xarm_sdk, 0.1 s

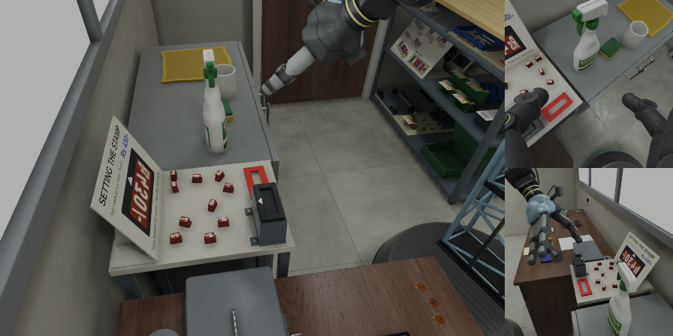R 601 -307 269, 29 -60 -75, -85 -52 9, 103, tips 0 -69 176, 30 120 161, 0 58 178, -30 121 161. Camera 931 253 598, -30 -67 -68, -91 41 -1
arm.set_servo_cartesian([600.6, -306.9, 268.7, 173.1, -41.2, -53.7])
arm.set_gripper_position(575)
arm.move_thumb(0.0, -68.7, 176.3)
arm.move_index(30.3, 120.5, 160.7)
arm.move_middle(0.0, 57.7, 178.0)
arm.move_ring(-30.3, 120.5, 160.7)

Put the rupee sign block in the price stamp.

arm.set_servo_cartesian([630.0, -291.8, 250.2, 174.4, -38.4, -48.5])
arm.set_gripper_position(473)
arm.move_thumb(0.0, -59.7, 176.3)
arm.move_index(30.3, 125.0, 156.4)
arm.move_middle(0.0, 45.7, 178.0)
arm.move_ring(-30.3, 125.0, 156.4)
